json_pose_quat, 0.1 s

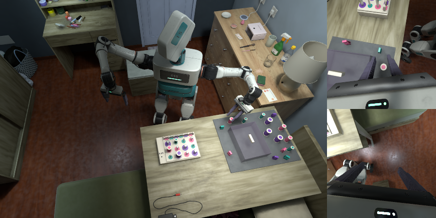R 381 -355 252, 0 0 -100, 0 -100 0, 128. L 261 449 130, 29 -33 -90, -75 -67 0, 42. Base. Camera 1007 124 1375, -49 -12 -86, -22 98 -1
{"right": {"position": [0.381, -0.355, 0.252], "rotation": [0.000, -1.000, 0.001, 0.000], "gripper": 0.128}, "left": {"position": [0.261, 0.449, 0.130], "rotation": [0.092, 0.890, -0.398, 0.204], "gripper": 0.042}, "base": [0.000, 0.000, 0.000]}

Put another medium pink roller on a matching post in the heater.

{"left": {"position": [0.243, 0.466, 0.107], "rotation": [0.094, 0.885, -0.409, 0.202]}}
